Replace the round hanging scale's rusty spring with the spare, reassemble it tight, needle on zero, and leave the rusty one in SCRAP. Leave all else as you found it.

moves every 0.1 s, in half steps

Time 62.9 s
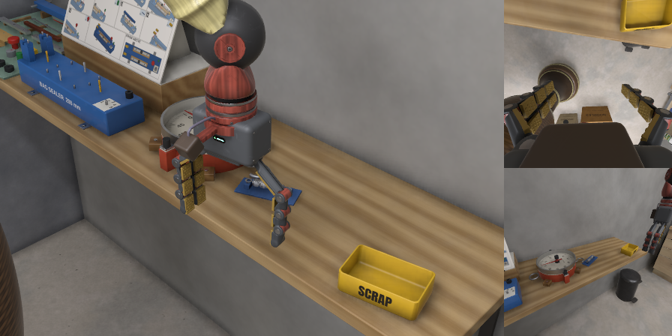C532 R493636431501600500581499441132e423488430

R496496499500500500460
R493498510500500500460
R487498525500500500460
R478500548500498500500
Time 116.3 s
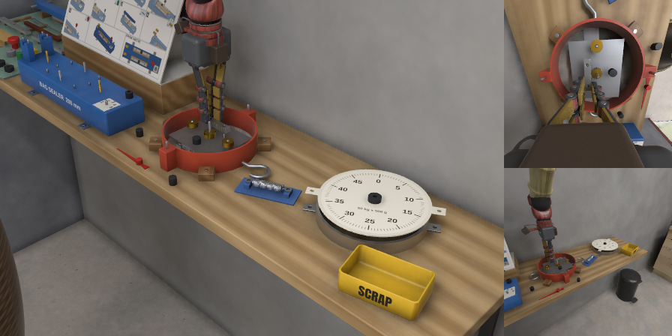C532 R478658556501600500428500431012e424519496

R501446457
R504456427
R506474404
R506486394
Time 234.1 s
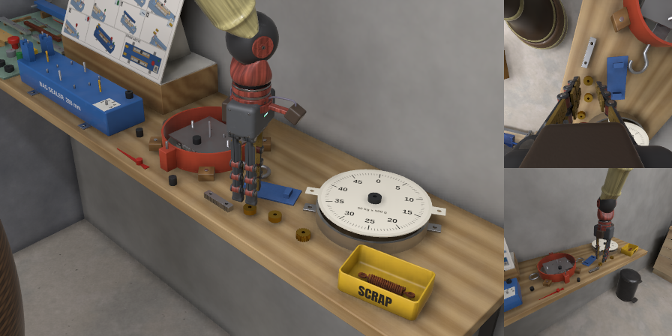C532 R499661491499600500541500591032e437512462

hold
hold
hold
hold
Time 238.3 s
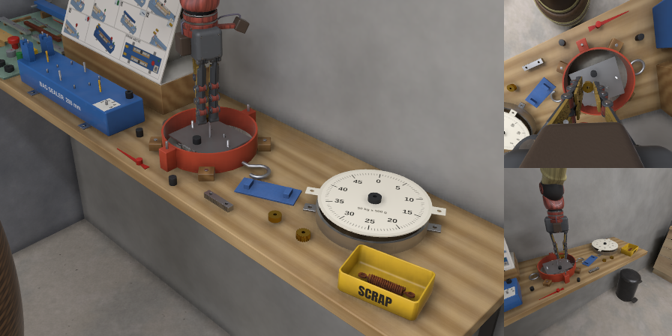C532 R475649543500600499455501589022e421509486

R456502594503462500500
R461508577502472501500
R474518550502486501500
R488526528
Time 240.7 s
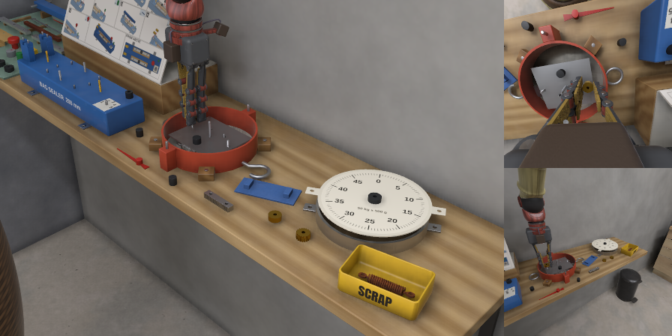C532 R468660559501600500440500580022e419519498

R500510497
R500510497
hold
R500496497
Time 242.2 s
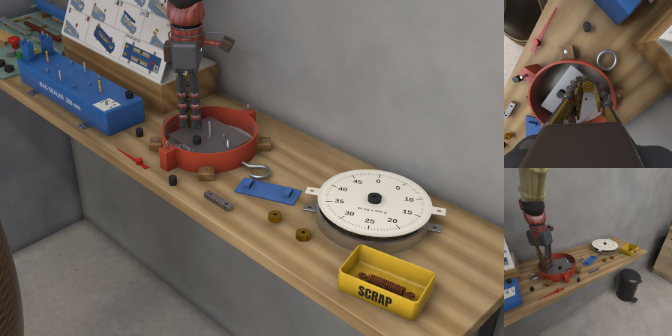C532 R468662559500600500517500598022e420521499

R501498498498618499500
R502498497500618497500
R502498497501616498500
R502498497500616500500
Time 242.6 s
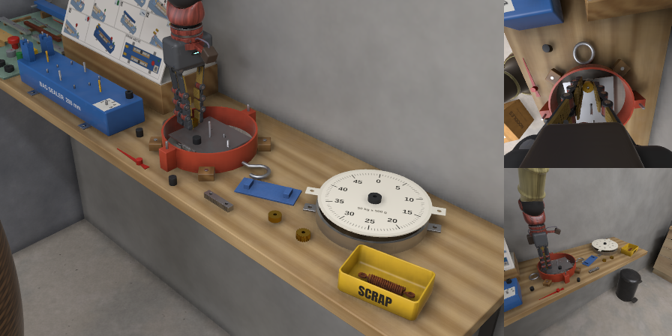C532 R468662559500600500584500554022e420521499

R502498497500618500500
R502498497498618499500
R501498496498616499500
R502498494498616499500
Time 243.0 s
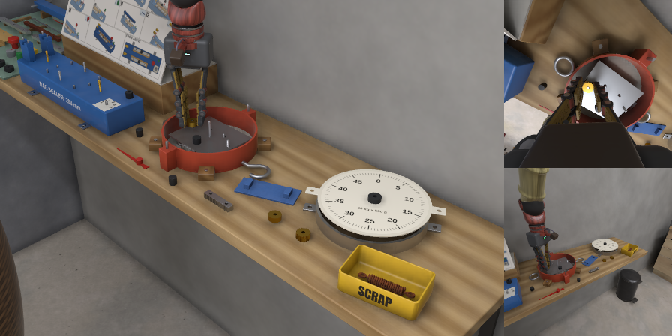C532 R469662559500600499597500474022e420521499

R502498494500616500500
R502498494500616500500
R502498494498618499500
R499498494498618499500
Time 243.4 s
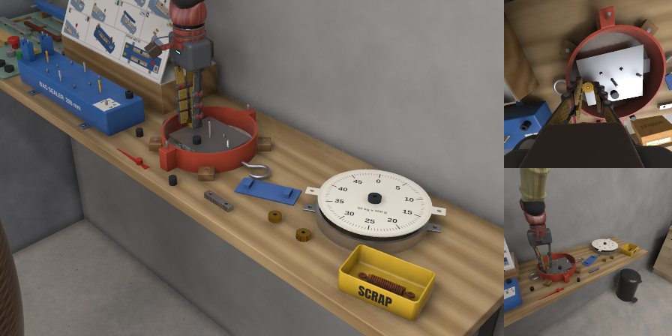C532 R469662559499600500546500411022e421521499

R499498494498616499500
R499498494498616499500
R499498494498616499500
R499498494498618499500
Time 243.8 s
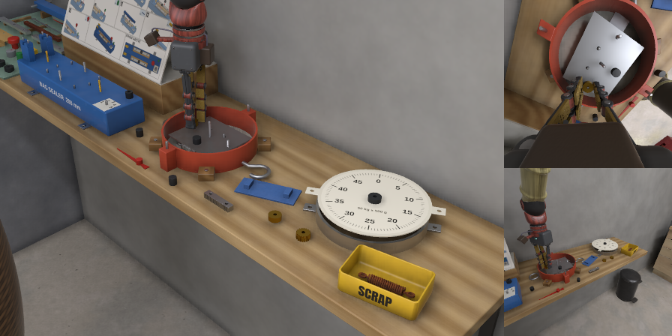C532 R469662559500600500466500406022e421521498

R499498494498618499500
R499498494498616499500
R498498496498616499500
R498498496500616500500
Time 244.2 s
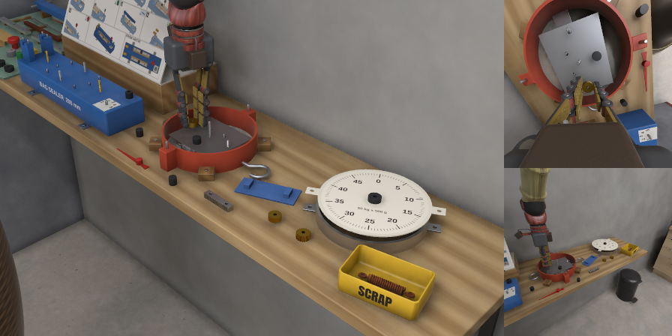C532 R469662559500600500408500461022e420521498

R498498496500618500510
R500498497498618499500
R500498497498608499500
R501498498500570500500
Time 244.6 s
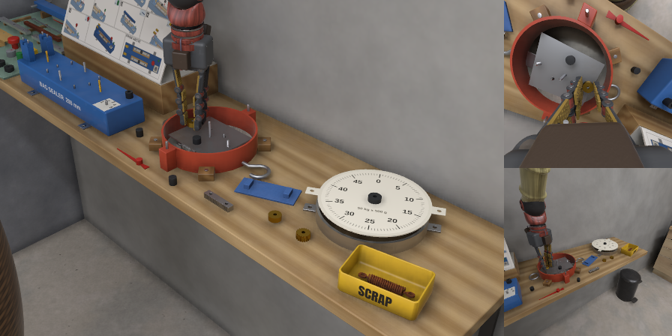C532 R468662558500600500407500537024e420521498

R501498498500522500500
R502496501500460500500
R500496500500412500500
R498496499502388501500
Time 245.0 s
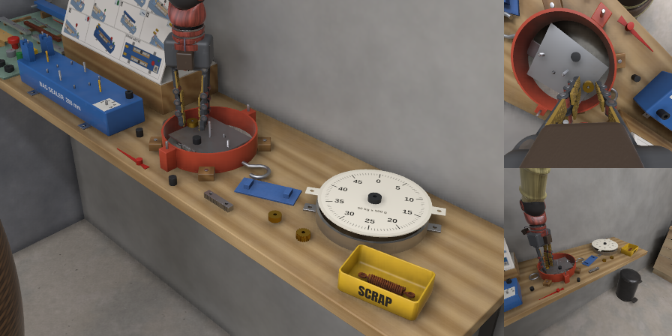C532 R469663559500600500400500503032e420521499

R500496497502382501500
R500496497502382501500
R500496497500384500500
R500496497500384500500
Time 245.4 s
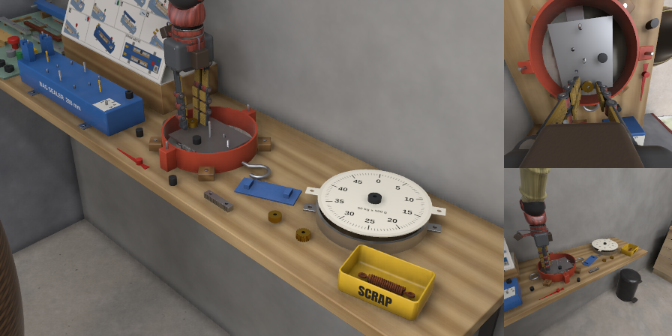C532 R468662559500600500430500428032e420521499

R500496497502384501500
R500496497502384501500
R500498497502384501500
R501498498500382500500
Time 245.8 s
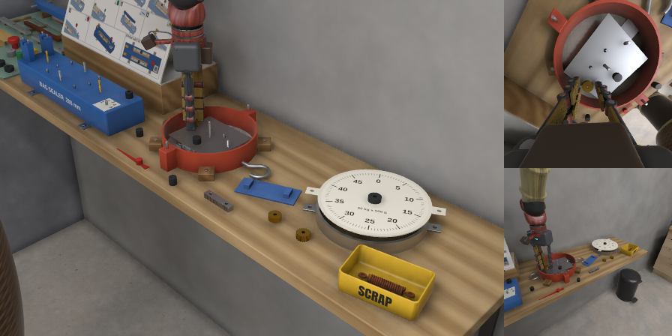C532 R468663559500600500505500400032e420521498

R501496498500382500500
R500496497502384501500
R500496497502384501500
R500496497500384500500
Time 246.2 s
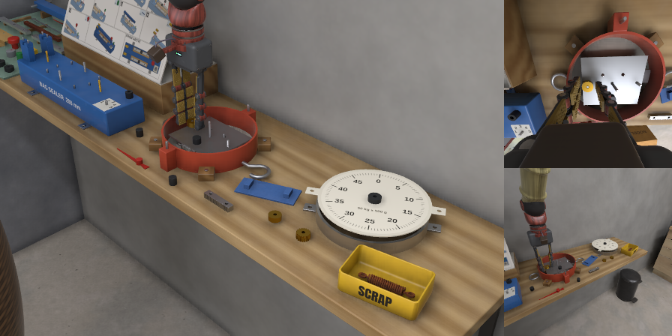C532 R469663559500600500577500437032e420521498

R500496497500384500500
R500498497500384500500
R500498497500382500500
R500496497502382501500
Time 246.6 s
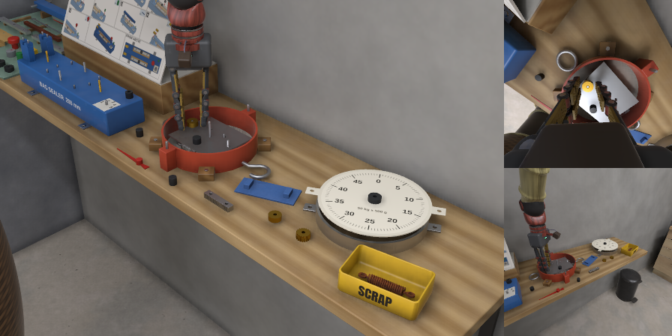C532 R468663559500600500599500514032e420521499

R500496497502384501500
R501496498500384500500
R500496497500384500500
R500496497500384500500
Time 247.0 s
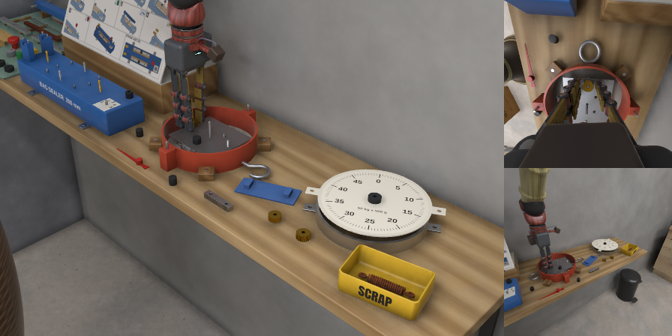C532 R468662559500600500557500582032e420521499

R500498497502384501500
R500498497502382501500
R500496497500382500485
R500496497500384500500
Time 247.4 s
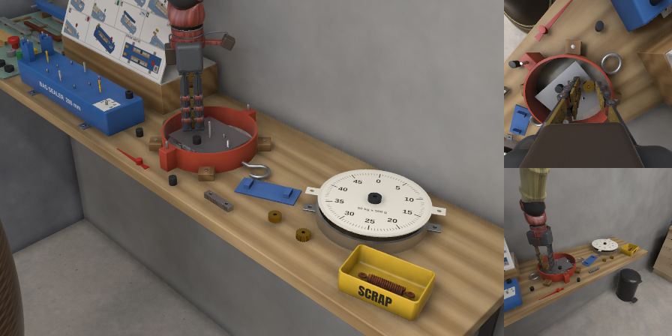C532 R468662559501600500477500597032e420521498

R498496499500392500500
R501496498502430501500
R501496498502472501500
hold
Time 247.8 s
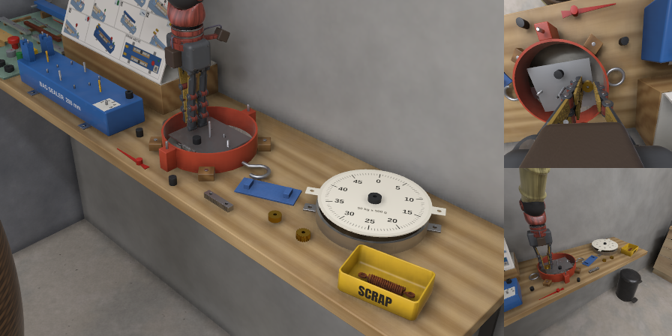C532 R468663559500600500440500580023e420521498

R501496496500500500500
hold
hold
R501496496498546499500
R501496496498592499500
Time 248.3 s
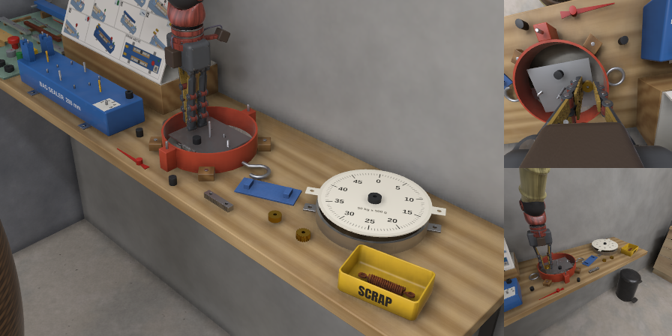C532 R468663559500600500448500585022e420521498

R501496496498616499500
R501496496498618499500
R501496496498618499500
R501496496498618499500
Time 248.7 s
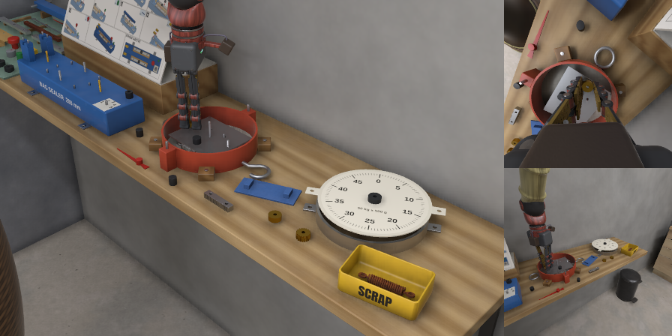C532 R468663559500600500527500596022e420521499

R501496496498618499500
R501496496498618499500
R501496496498618499500
R501496496500618500500
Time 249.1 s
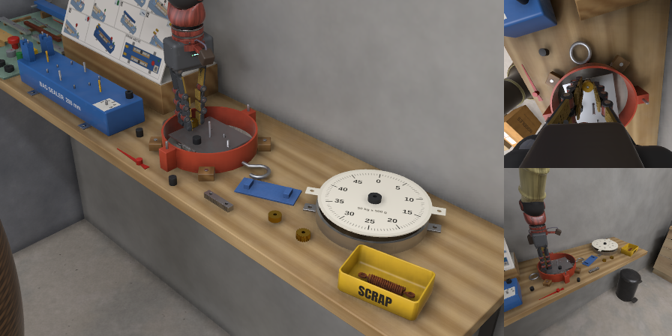C532 R469663559500600500589500545022e420521499

R501496496500616500500
R500496497500616500500
R500496497498616499500
R500496497498618499500
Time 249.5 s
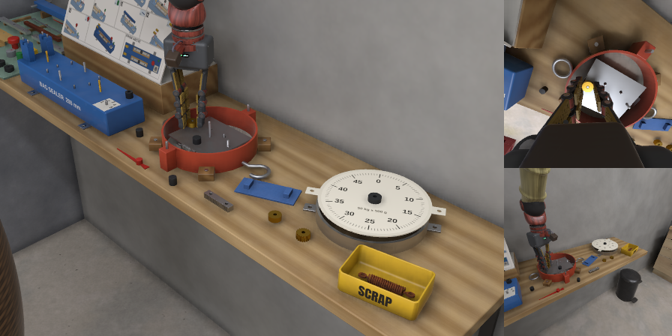C532 R468663559500600500594500465022e420521499

R500496497500618500500
R500496497500616500500
R500496497500616500500
R500496497498616499500
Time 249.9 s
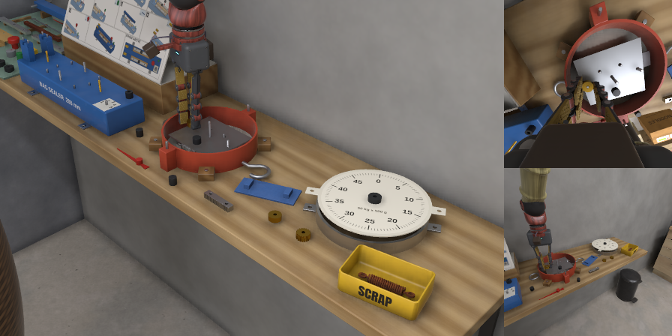C532 R468663559499600500537500407022e420521499

R500496497498618499500
R500496497498618499500
R501496496500616497500
R501496496500616497500
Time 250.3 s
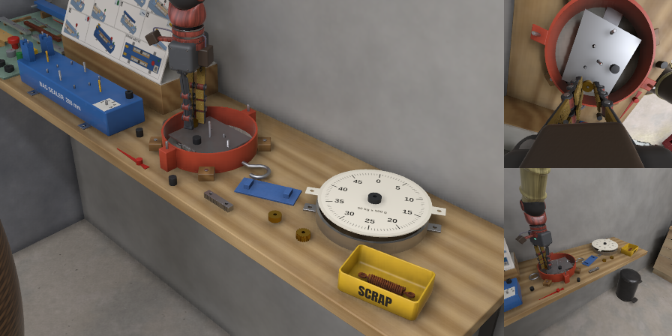C532 R468663559499600500457500410022e420521498

R502496497498616499500
R502496497500618500500
R501496496500616500500
R501496496498616499510
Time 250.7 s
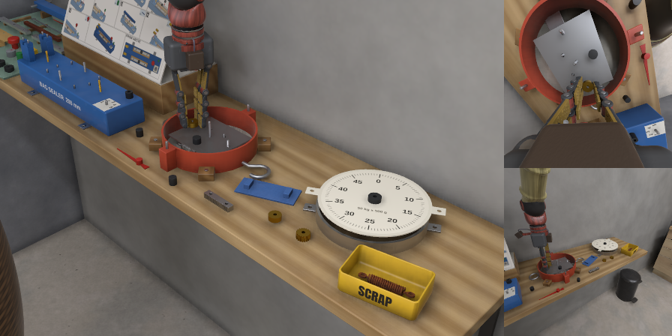C532 R468663559500600501404500471022e420521498

R501496496498616499500
R501494496498610499500
R501494496500572500500
R501494496500522500500
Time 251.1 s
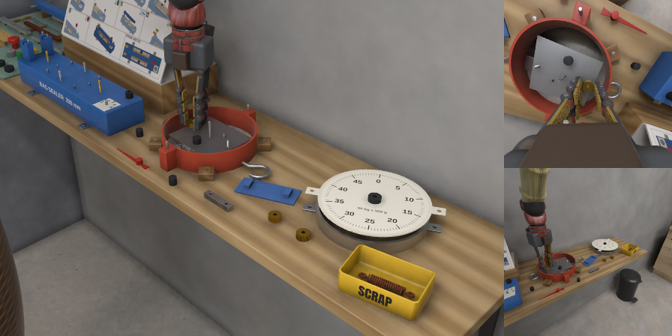C532 R469662559500600500409500540026e420521498

R500496497501458498500
R500498497501412498500
R498498499500388500500
R500498497500384500500
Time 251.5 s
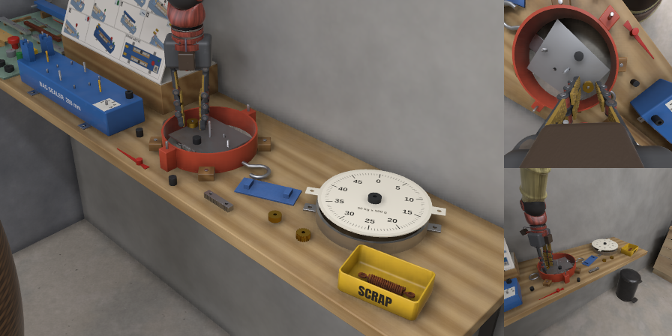C532 R468662559500600500400500493032e420521498

R501496498500382500500
R500496497502382501500
R500496497500384503500
R500498497500384500500
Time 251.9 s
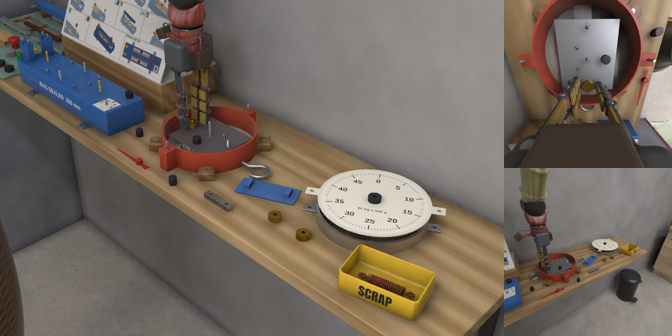C532 R468662559499600500438500421032e420521498

R501496498500384500500
R500496497500384500500
R500496497502384501500
R500498497502382501500
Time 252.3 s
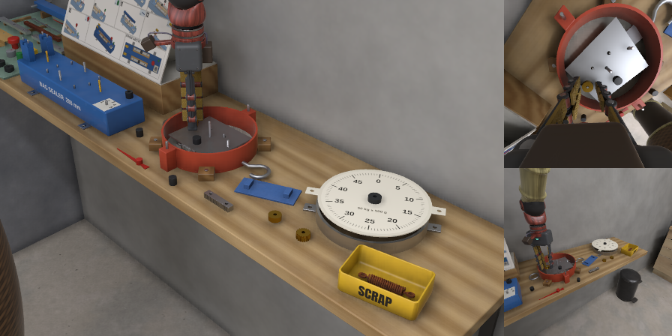C532 R468662559500600500516500401032e420521498

R500496497500382500500
R500496497500384500500
R500496497500384500500
R500498497500384500500
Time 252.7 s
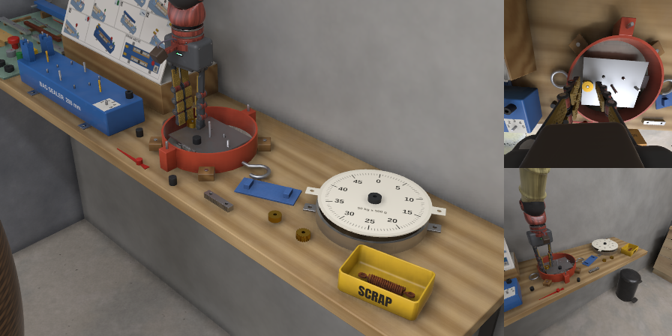C532 R469662559500600500583500445032e420521499

R500498497500384500500
R500496497500384503500
R501496498500382503500
R501496498500382500500
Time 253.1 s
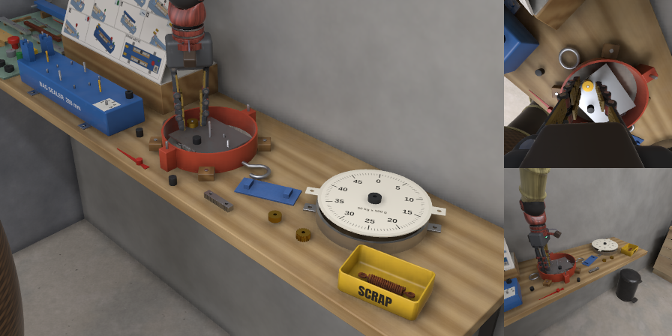C532 R469662559500600500597501524032e420521499

R500498497500384500500
R497496498502384501500
R500496497502384501500
R500496497502384501500
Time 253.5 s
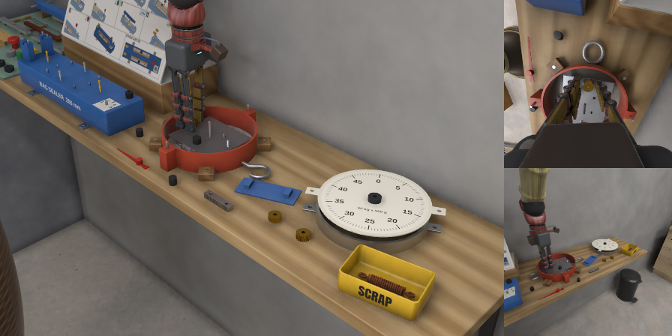C532 R468662559500600500548500588032e420521499

R500498497500384500500
R500498497500384500485
R500496497502382501500
R500496497502390501500
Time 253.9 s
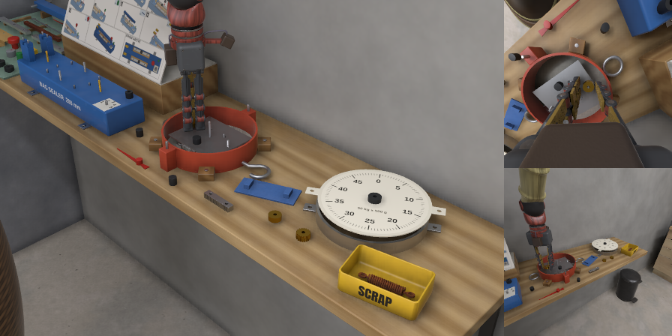C532 R468663559500600500468500595032e420521499

R501496498502430501500
R500496497500472500500
R501496496
hold
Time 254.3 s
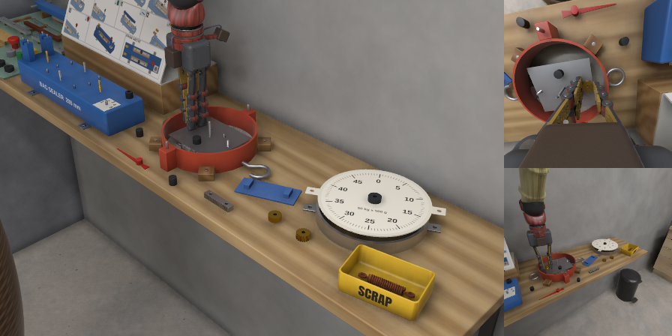C532 R468663559500600500439500580022e420521499

hold
hold
R501496496500548500500
R501496496500594500500
R501496496498616499500
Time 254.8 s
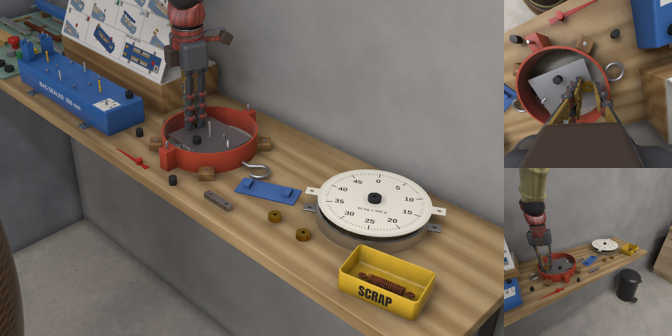C532 R468663559500600500466500594022e420521499

R501496496498618499500
R501496496498618499500
R501496496498618499500
R501496496498618499500
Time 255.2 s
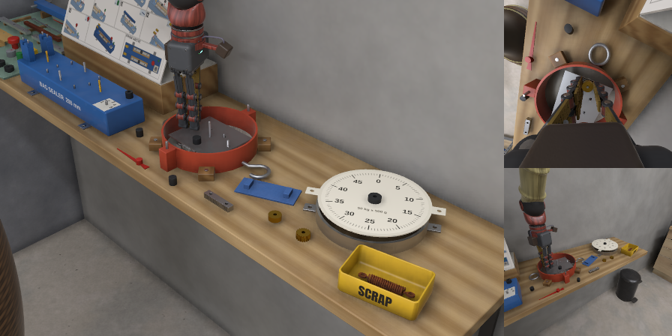C532 R469663559500600500546500589022e420521499

R499496494498618499500
R499496494500618500500
R499496494500618500500
R499496494500618500500
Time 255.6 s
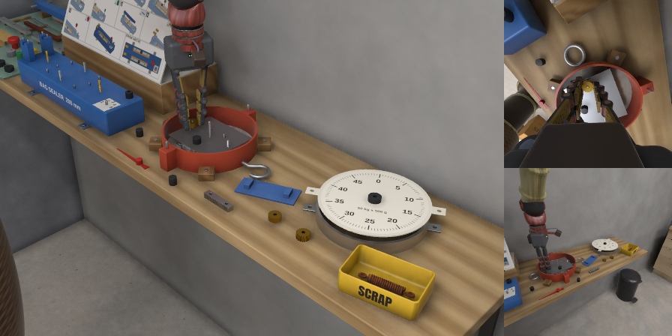C532 R469663559500600500597500526022e420521498

R500496497498618499500
R500496497498618499500
R500496497500616500500
R500496497500616500500
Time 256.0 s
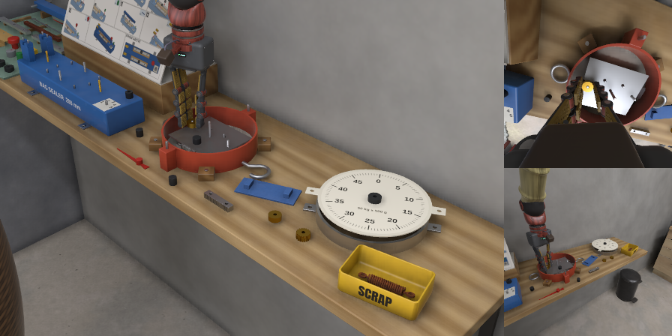C532 R469663559500600500584500446022e420521499

R500496497500616500500
R500496497500618500500
R500496497498618499500
R500496497498616499500
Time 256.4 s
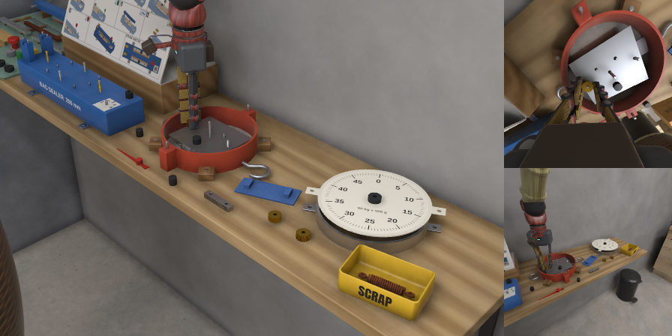C532 R468663559499600500517500401022e420521499

R500496497498616499500
R500496497501616498500
R501496498500616497500
R501494498498616499500
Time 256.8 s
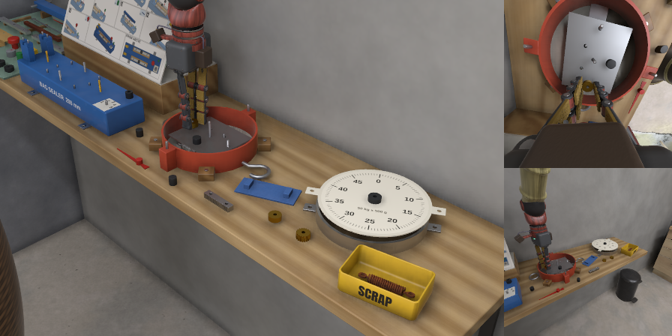C532 R468663559500600500439500420022e420521499

R502494497500618500500
R502494497500618500500
R502494497498618499510
R502494497498616499500
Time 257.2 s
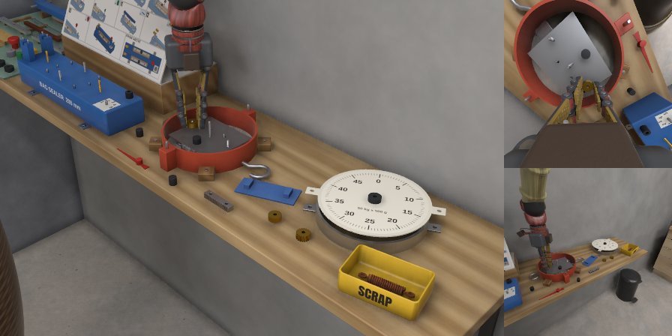C532 R468663559500600500400500491022e420521499

R501494496500608497500
R501494496501570498500
R501494496500522500500
R501496496500460500500
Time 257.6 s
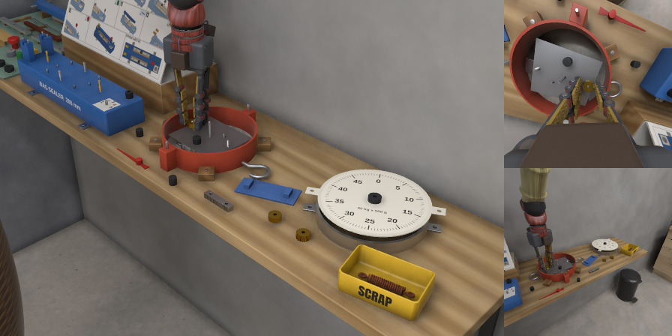C532 R468662559500600501409500541031e420521498

R501498498500412500500
R498498499500388500500
R498498499500384500500
R500496497500384500500
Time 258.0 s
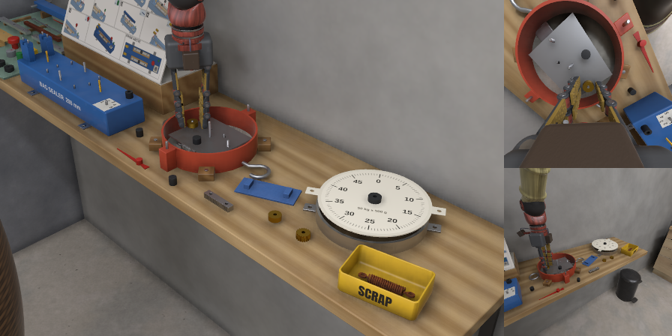C532 R469663559500600500404500472032e420521498

R500496497502384501500
R500496497502384501500
R500498497502384501500
R500496497500384500500
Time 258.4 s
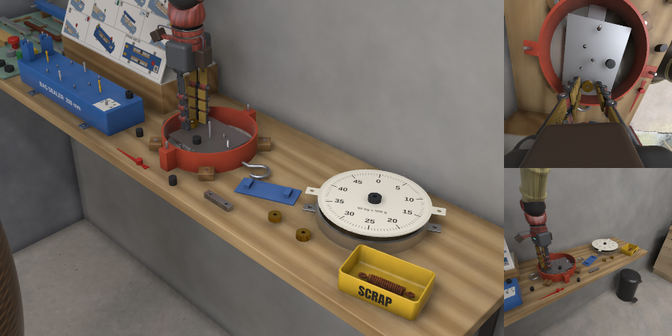C532 R468663559500600501455500411032e420521498

R500496497500384500500
R500496497500382500500
R500496497499384502500
R500496497499384502500
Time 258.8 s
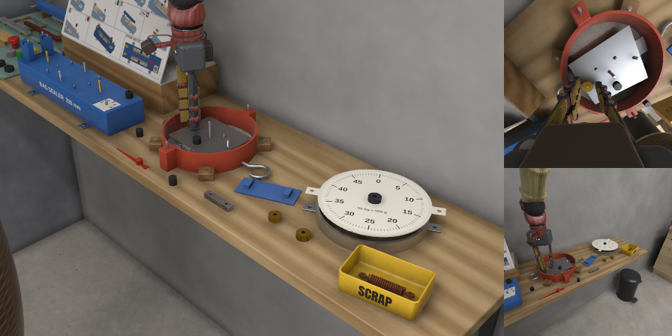C532 R468662559500600500535500406032e420521499

R501498498502384501500
R500498497502384501500
R500496497502384501500
R500496497500384500500
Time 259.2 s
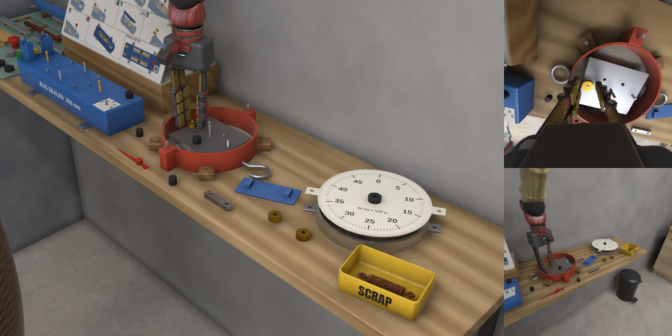C532 R468662559500600500593500462032e420521499

R500496497500384500500
R500498497500384500500
R500496497502384501485
R500496497502384501500
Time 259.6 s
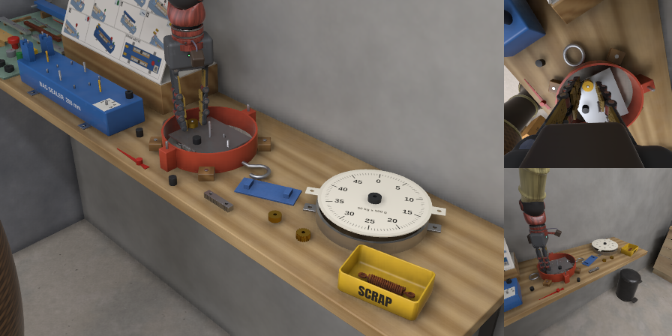C532 R468663559500600500591500542032e420521499

R501496498500390500500
R500498497500428500500
hold
R500496497
